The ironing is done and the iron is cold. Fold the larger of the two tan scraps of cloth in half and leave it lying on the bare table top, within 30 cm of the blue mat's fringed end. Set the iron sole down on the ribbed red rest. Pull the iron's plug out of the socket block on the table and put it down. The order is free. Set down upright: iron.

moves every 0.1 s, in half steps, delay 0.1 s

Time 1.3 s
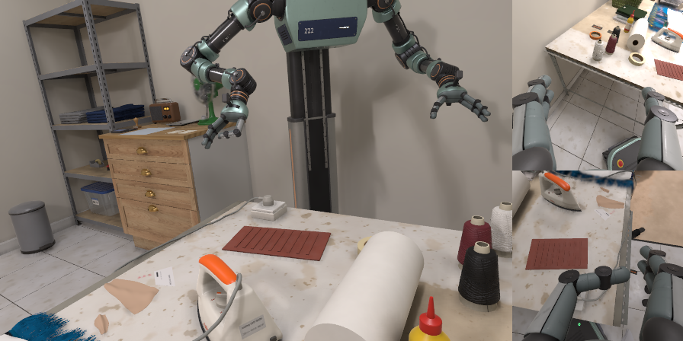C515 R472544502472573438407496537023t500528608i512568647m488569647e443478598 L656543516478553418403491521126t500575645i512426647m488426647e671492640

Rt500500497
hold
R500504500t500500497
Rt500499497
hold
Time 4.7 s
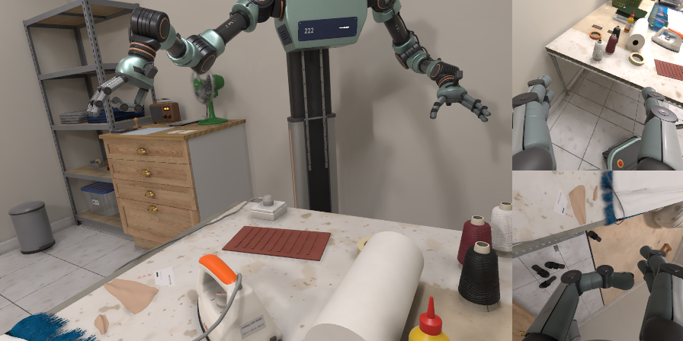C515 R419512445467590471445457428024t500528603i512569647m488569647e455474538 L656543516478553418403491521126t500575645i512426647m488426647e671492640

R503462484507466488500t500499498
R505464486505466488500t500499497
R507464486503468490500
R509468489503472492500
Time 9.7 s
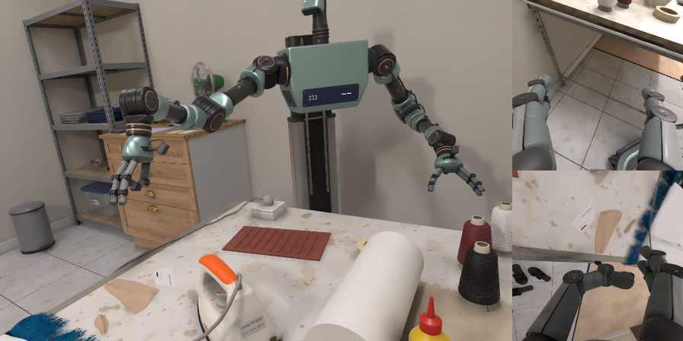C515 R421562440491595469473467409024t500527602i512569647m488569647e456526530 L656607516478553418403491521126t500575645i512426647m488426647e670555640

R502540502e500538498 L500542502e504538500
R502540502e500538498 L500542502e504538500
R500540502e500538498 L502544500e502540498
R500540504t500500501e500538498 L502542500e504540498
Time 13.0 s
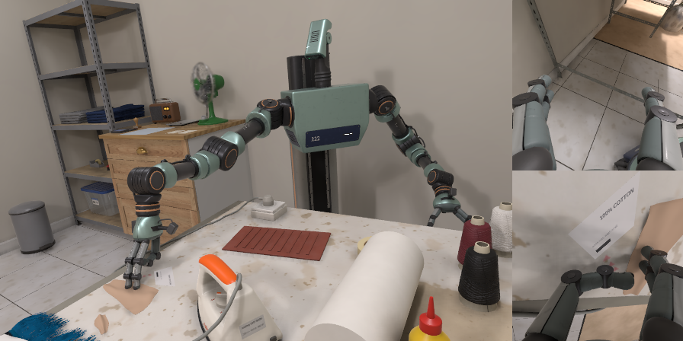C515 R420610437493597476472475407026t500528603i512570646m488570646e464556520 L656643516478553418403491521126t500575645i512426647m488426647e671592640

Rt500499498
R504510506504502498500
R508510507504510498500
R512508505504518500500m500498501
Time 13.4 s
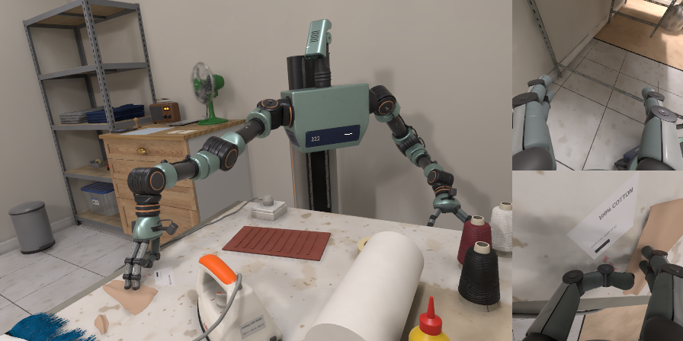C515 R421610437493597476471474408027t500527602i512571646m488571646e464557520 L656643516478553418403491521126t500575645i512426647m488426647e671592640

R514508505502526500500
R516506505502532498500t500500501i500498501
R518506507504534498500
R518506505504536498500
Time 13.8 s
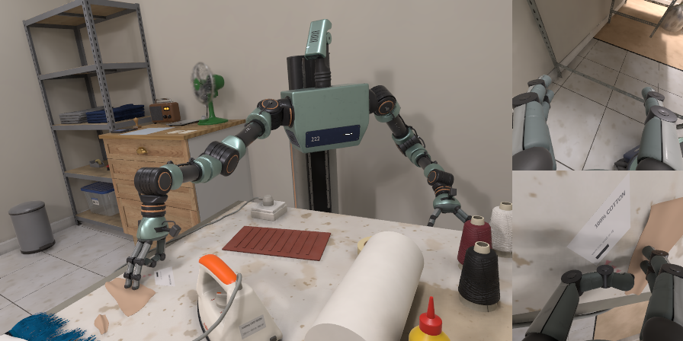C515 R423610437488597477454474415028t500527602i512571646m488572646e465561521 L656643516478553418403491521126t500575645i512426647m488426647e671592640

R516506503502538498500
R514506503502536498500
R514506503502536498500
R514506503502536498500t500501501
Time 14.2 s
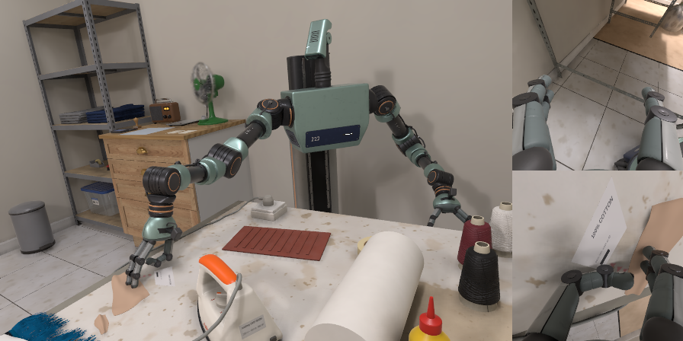C515 R426610437483597481433475430028t500527603i512572646m488572646e467563520 L656643516478553418403491521126t500575645i512426647m488426647e671592640

R514506503502536498500
R512506503502536498500
R510506505502536498500
R510506505502536498500
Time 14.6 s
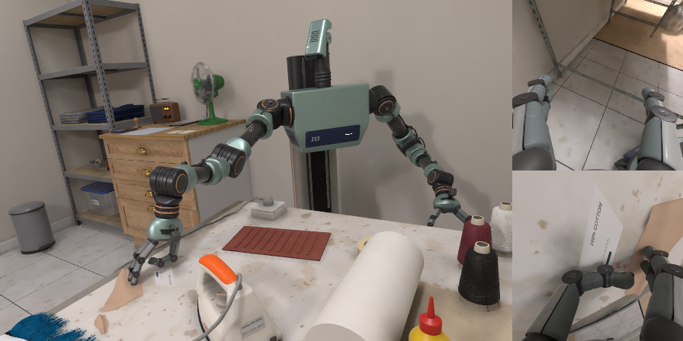C515 R429610436479597486418475449027t500528604i512572646m488572646e471561518 L656643516478553418403491521126t500575645i512426647m488426647e671592640

R510506507502536498500
R509506509502536498500
R511506511500536498500t500500501
R511506515500538498500
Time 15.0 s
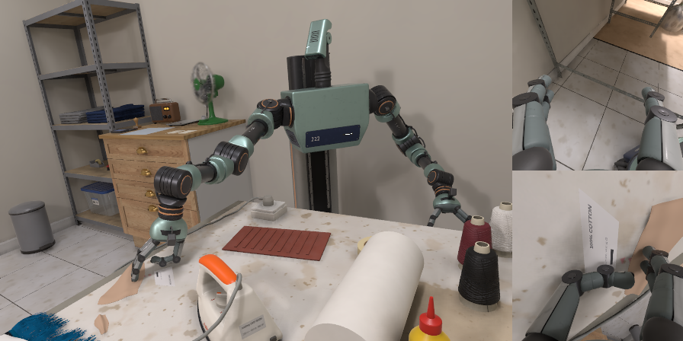C515 R430610437476597493407475472027t500528604i512572646m488572646e473560515 L656643516478553418403491521126t500575645i512426647m488426647e671592640

R513506519502536498500t500500501
R516506525502536498500
R522506533500536498500
R526506538500534498500
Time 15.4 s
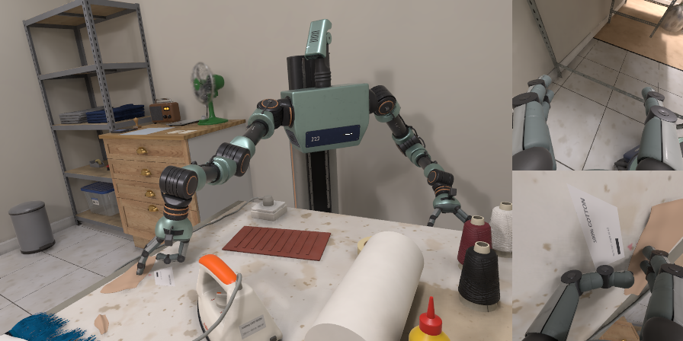C515 R433610441475597499403475497026t500528605i512572646m488572646e473564517 L656643516478553418403491521126t500575645i512426647m488426647e671592640

R530506538500530496500
R528502534500524498500
R524494528500516498500
R517482517498506500500
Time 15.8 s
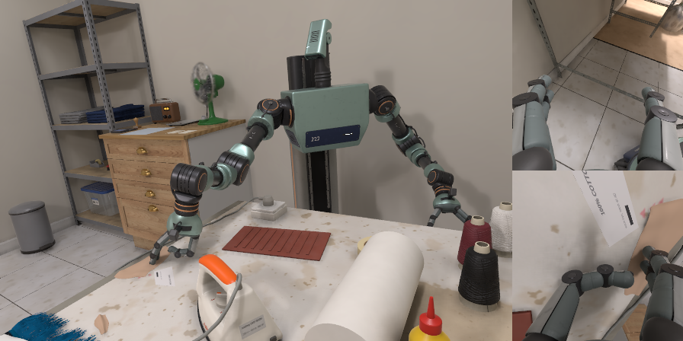C515 R439610448475597503405474515026t500528605i512571646m488571646e472571522 L656643516478553418403491521126t500575645i512426647m488426647e671592640

R507466509496498504500
R504466504496494504500
R502482504t500499498
R500496502500498500500
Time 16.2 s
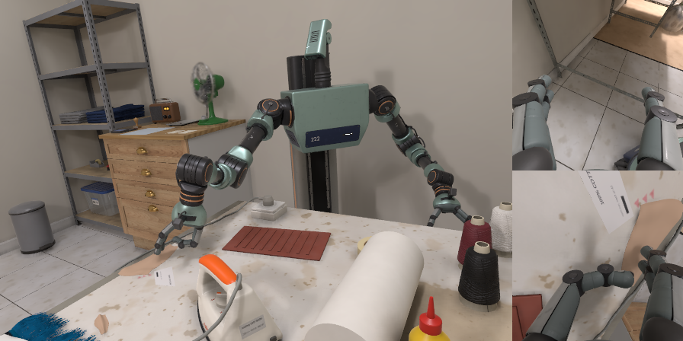C515 R441604449473596500405473515024t500528605i512569647m488569647e470572523 L656643516478553418403491521126t500575645i512426647m488426647e671592640

hold
hold
hold
R496498504500494502500t500492515i500497500m500497500
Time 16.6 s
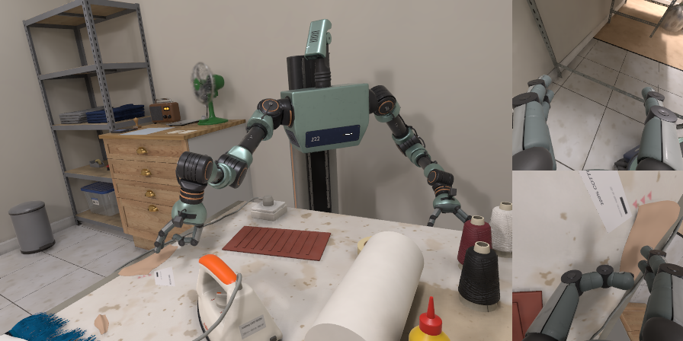C515 R441603449473596501405473514025t500527603i512569647m488569647e470572523 L656643516478553418403491521126t500575645i512426647m488426647e671592640

R492494505500486502500t500455539i500489500m500489500
R488490507500476502500t500440539i500489500m500489500
R483486509500470502500i500489500m500489500
R481486509500468502500t500452507i500489500m500489500
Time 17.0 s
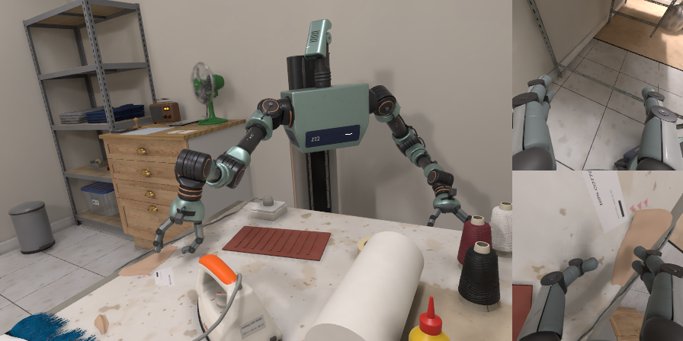C515 R438601450471596496404471499066t500475645i512557647m488557647e467573526 L656643516478553418403491521126t500575645i512426647m488426647e671592640

R481484509500466502500t500471501i500489500m500489500
R481484511502466502500t500489499i500489500m500489500
R481484511500466502500t500507499i500489500m500489500
R479486509500464504500t500512499i500489500m500489500
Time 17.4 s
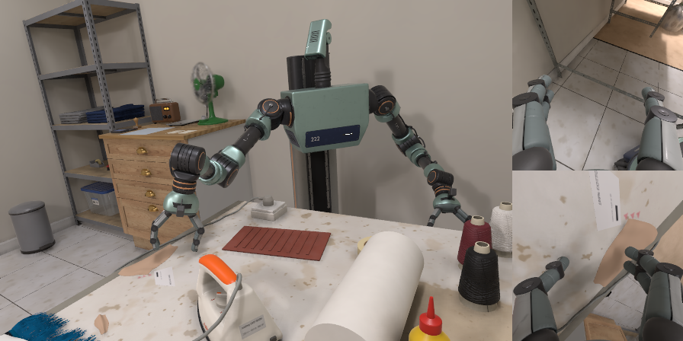C515 R434598452472595489408470474075t500452646i512544647m488544647e460572531 L656643516478553418403491521126t500575645i512426647m488426647e671592640

R479484509500464504500t500510500i500489500m500489500
R479484509500466502500t500507500i500495500m500495500
R479484509500466502500i500496500m500496500
R481484511500466502500t500505500
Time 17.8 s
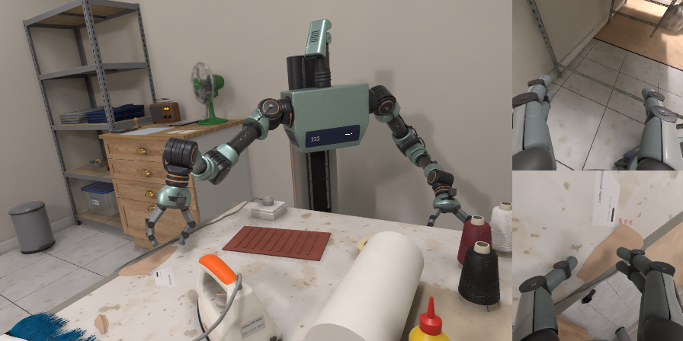C515 R430594453473595482419468451055t500462646i512535647m488535647e454570537 L656643516478553418403491521126t500575645i512426647m488426647e671592640

R481484511500464502500t500506499i500494499m500494499
R479484509500464502500t500502500i500499500m500499500
R479484509500466502500
R481484509500468502500t500499500
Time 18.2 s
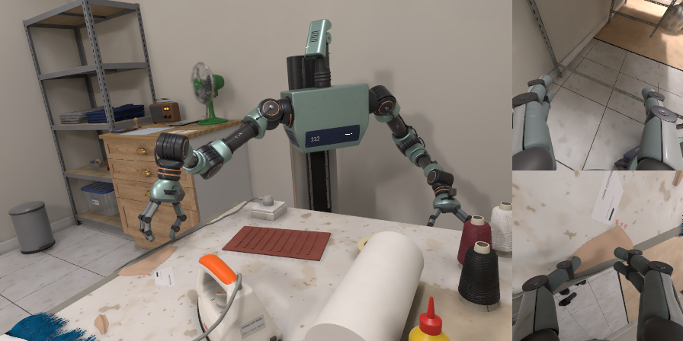C515 R425591454477594475435467432049t500466646i512532647m488532647e447565542 L656643516478553418403491521126t500575645i512426647m488426647e671592640

R483486509500470502500i500501500m500501500
R488490507500478502500
R492494505500486502500
R496498504500492500500
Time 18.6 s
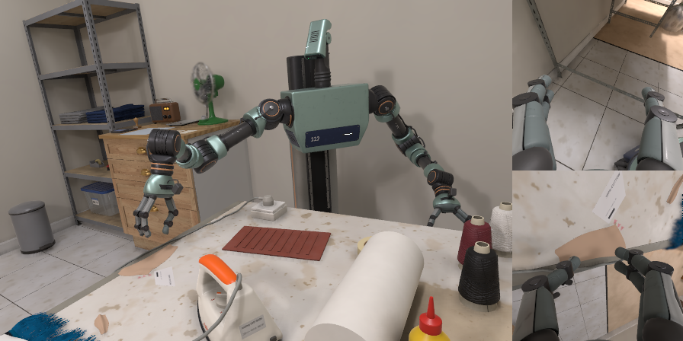C515 R422588455480594472449466421050t500466645i512533647m488533647e443562546 L656643516478553418403491521126t500575645i512426647m488426647e671592640

hold
R500500502
hold
R500502502
R496510500506500496500
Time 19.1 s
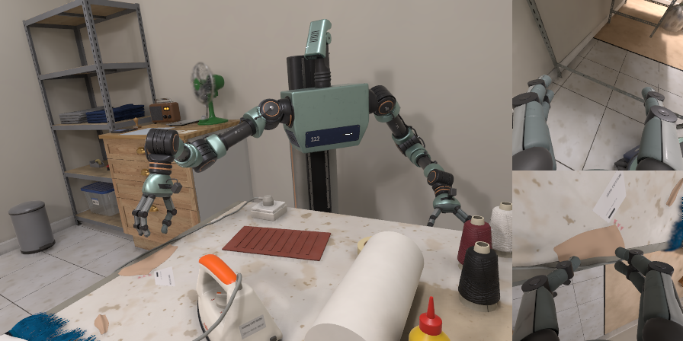C515 R422588455481594472449466421050t500466645i512533647m488533647e443561546 L656643516478553418403491521126t500575645i512426647m488426647e671592640

R494520496512500493500
R493534491519498487500
R491544489523498485500
R493544490523498485500
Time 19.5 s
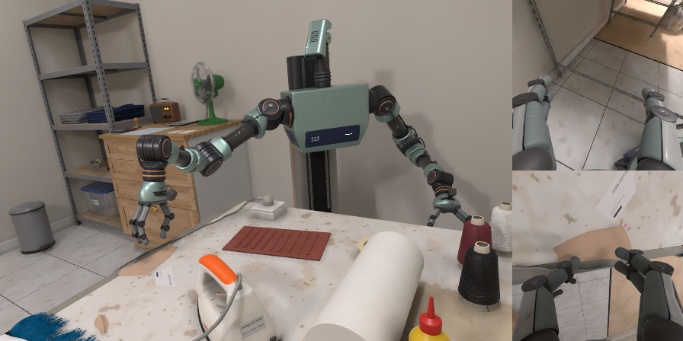C515 R420595454490598484448481417050t500466645i512533647m488533647e452563534 L656643516478553418403491521126t500575645i512426647m488426647e671592640

R495540490521498487500
R494536494517498489500
R496532496512500493500
R498528500506500496500
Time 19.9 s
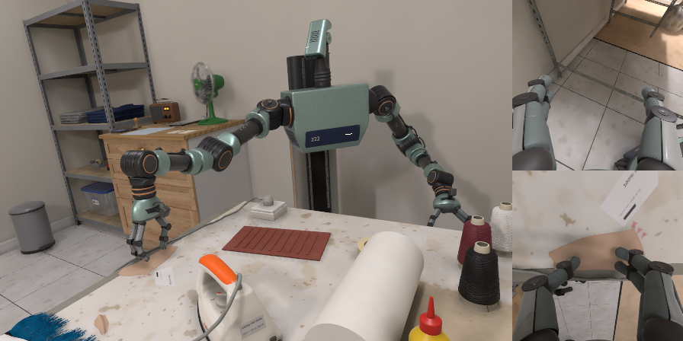C515 R419603452499600497448497415050t500466645i512533647m488533647e461553521 L656643516478553418403491521126t500575645i512426647m488426647e671592640

R500524500
R498516502502500500500
hold
hold
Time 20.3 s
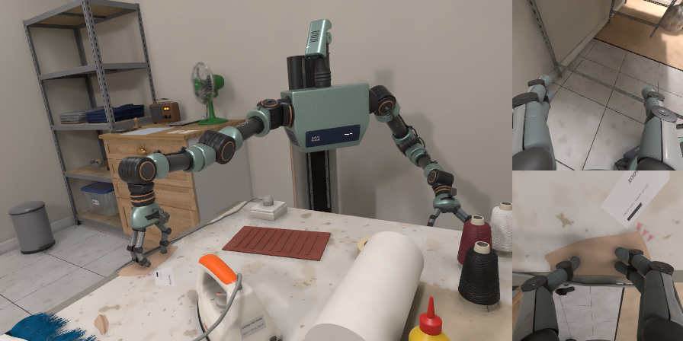C515 R419605452500600499448499414050t500466645i512533647m488533647e462549519 L656643516478553418403491521126t500575645i512426647m488426647e671592640

hold
R500508502
hold
R500506502
Rt500501501
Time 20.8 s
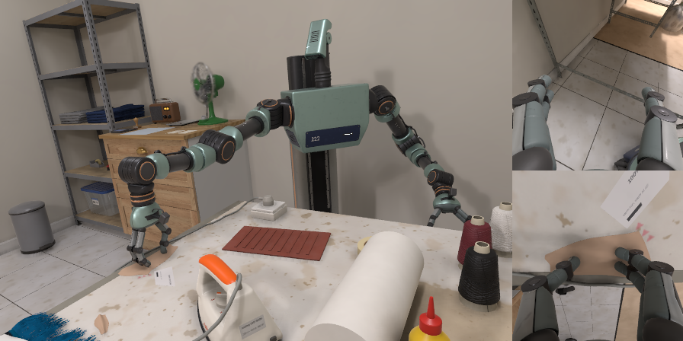C515 R419605452499600499448499414050t500465645i512533647m488533647e462550519 L656643516478553418403491521126t500575645i512426647m488426647e671592640

hold
hold
Rt500505500i500496500m500496500
Rt500506500i500495500m500495500
Ri500495500m500495500
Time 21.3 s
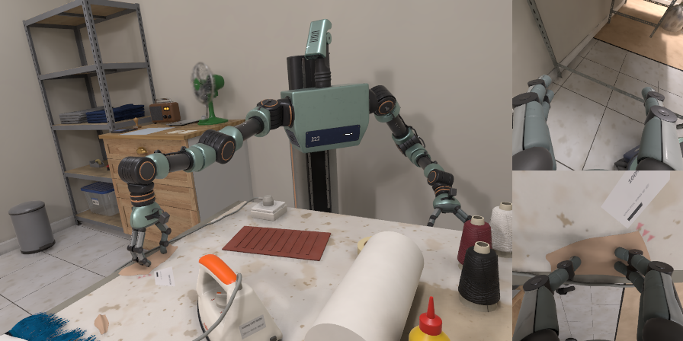C515 R419605452500600499448499414045t500469646i512531647m488530647e462550519 L656643516478553418403491521126t500575645i512426647m488426647e671592640

Rt500506500i500495500m500495500
Rt500506500i500495500m500495500
Rt500506500i500495500m500495500
Rt500506500i500495500m500495500
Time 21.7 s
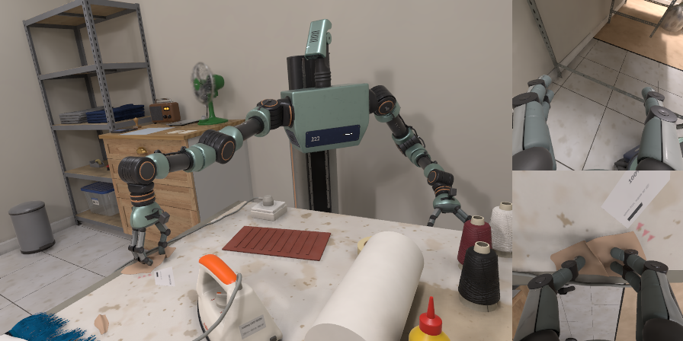C515 R419605452500600499448499414033t500475646i512525647m488525647e462550519 L656643516478553418403491521126t500575645i512426647m488426647e671592640

Rt500505500i500495500m500495500
Rt500505500i500495500m500495500
R498508502t500505500i500495500m500495500
Rt500505500i500495500m500495500
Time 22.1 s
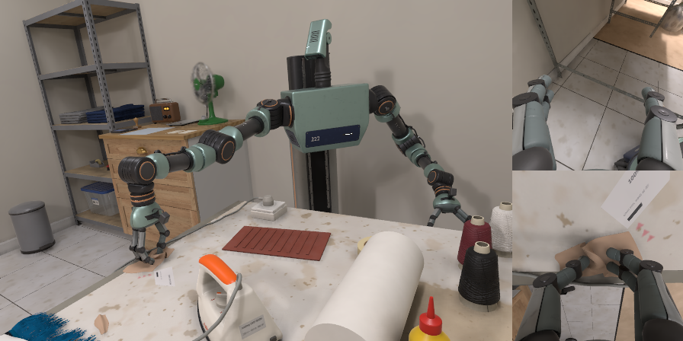C515 R419605452499600499448499414021t500481645i512519647m488519647e462550519 L656643516478553418403491521126t500575645i512426647m488426647e671592640

Rt500505500i500495500m500495500
Rt500505500i500495500m500495500
Rt500504500i500495500m500495500
Rt500504500i500495500m500495500
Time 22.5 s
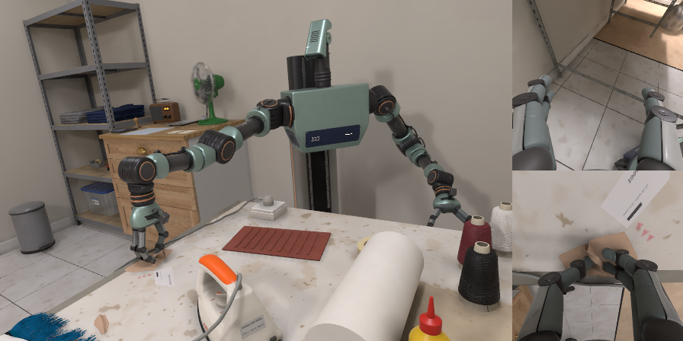C515 R419605452499600499448499414009t500487645i512513647m488513647e462550519 L656643516478553418403491521126t500575645i512426647m488426647e671592640

Rt500504500i500495500m500495500
Rt500504500i500495500m500495500
Rt500504500i500495500m500495500
Rt500504500i500495500m500495500
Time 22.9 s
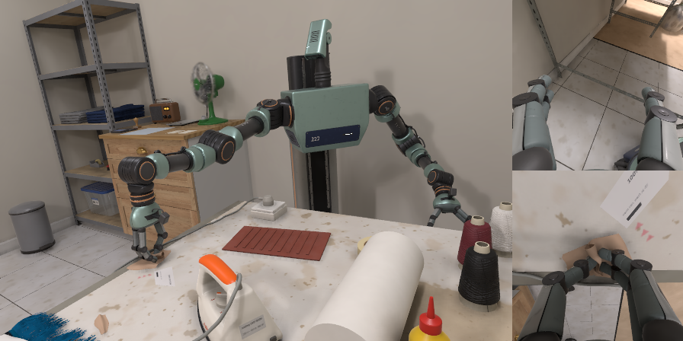C515 R419605452499600499448498414000t500492645i512508647m488508647e462550519 L656643516478553418403491521126t500575645i512426647m488426647e671592640

Rt500504500i500495500m500495500
Rt500505500i500494500m500494500
Rt500500499i500494500m500494500
Rt500504498i500496498m500495498
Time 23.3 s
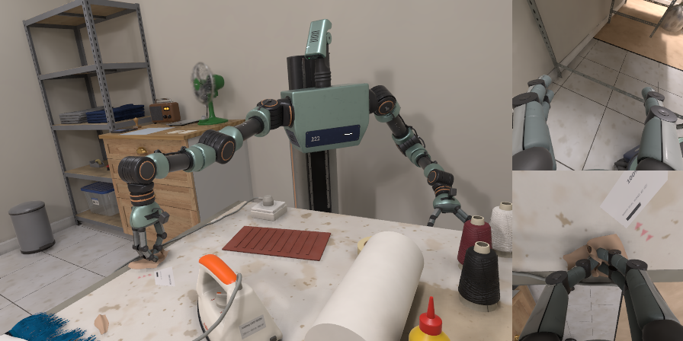C515 R419604452499600498448498414000t500492646i512505648m488505648e462550519 L656643516478553418403491521126t500575645i512426647m488426647e671592640

Rt500509497i500493497m500493497
hold
Rt500509497
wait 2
R498492502494500504500
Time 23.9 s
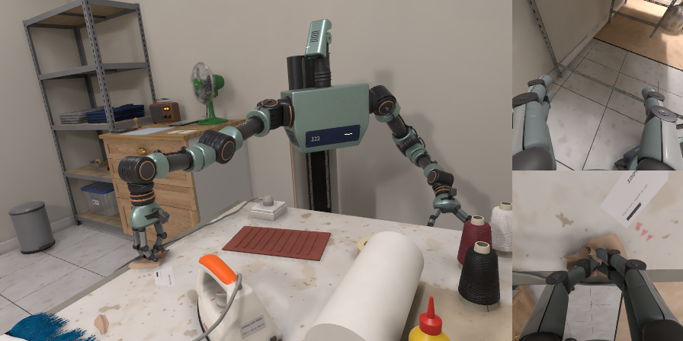C515 R419604452499600499448498414000t500493646i512505648m488505648e462550519 L656643516478553418403491521126t500575645i512426647m488426647e671592640

R498474500490500507500
R498458500485500509500
R500448500483502509500
R497450492481500511500
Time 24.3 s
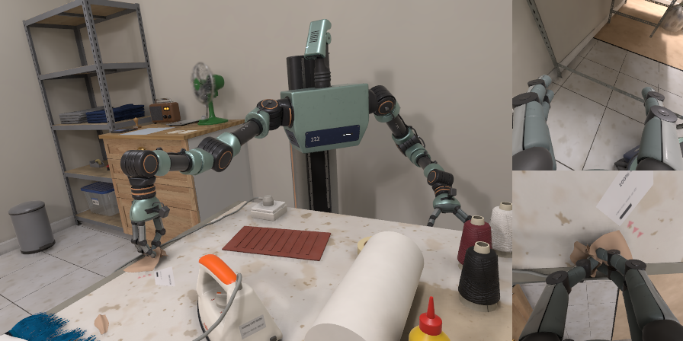C515 R419598451494599490448489415000t500493646i512505648m488505648e457559527 L656643516478553418403491521126t500575645i512426647m488426647e671592640

R491460479479498513500
R486476461475498512500
R481490447473498514500
R480500441475498514500
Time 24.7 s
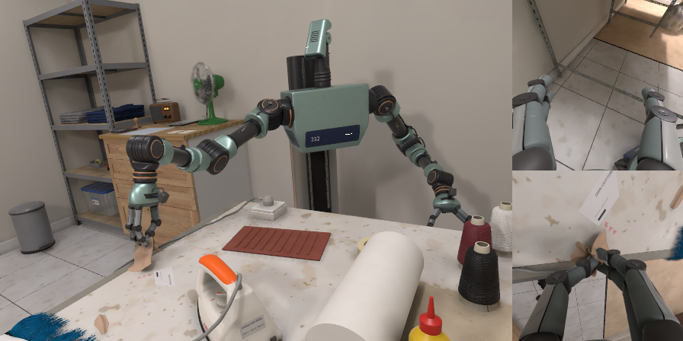C515 R416591444485595474451470418000t500493646i512505648m488505648e455560528 L656643516478553418403492521126t500575645i512426647m488426647e671592640

R480502439475496514500
R478502438475496514500
R478502440475498514500
R480504441475498514500
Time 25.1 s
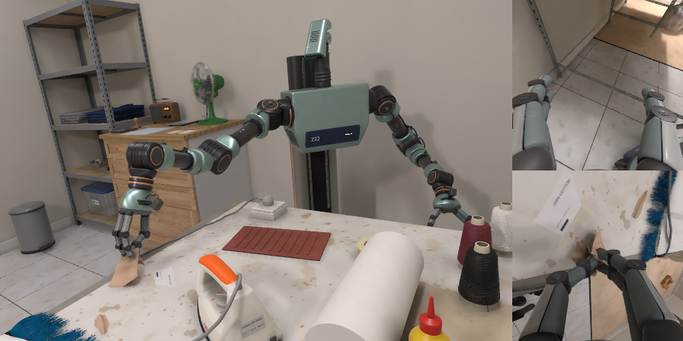C515 R411591430476587457457451424000t500493646i512505648m488505648e459558524 L656643516478553418403491521126t500575645i512426647m488426647e671592640

R481504447477498515500
R485504457481498513500
R490502471485498509500
R495500486
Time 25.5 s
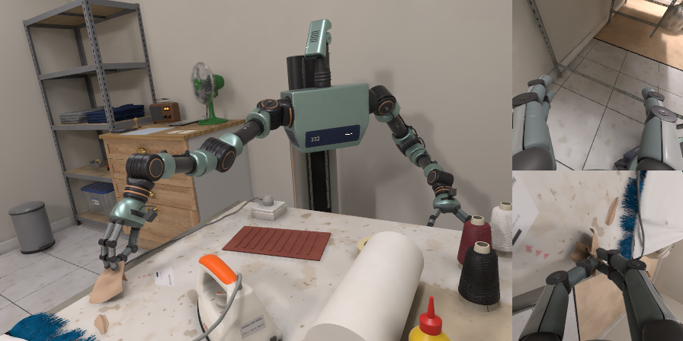C515 R407591419470577444463437432000t500493646i512505648m488505648e462556521 L656643516478553418403491521126t500575645i512426647m488426647e671592640

hold
R500500502
hold
hold
R502518504498500502500
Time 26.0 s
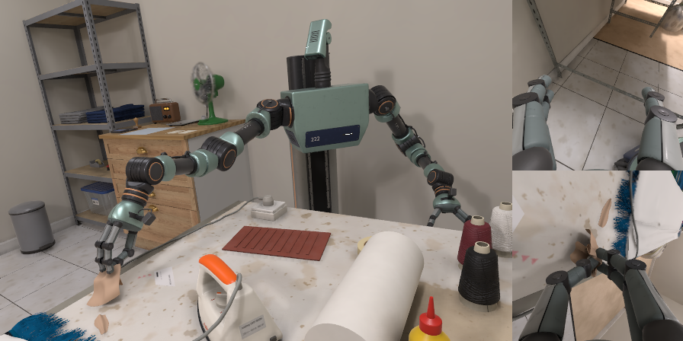C515 R407591418469576443464435433000t500493646i512505648m488505648e463556521 L656643516478553418403491521126t500575645i512426647m488426647e671592640

R504534506496500502500
R507538514
R511532523
R514528529
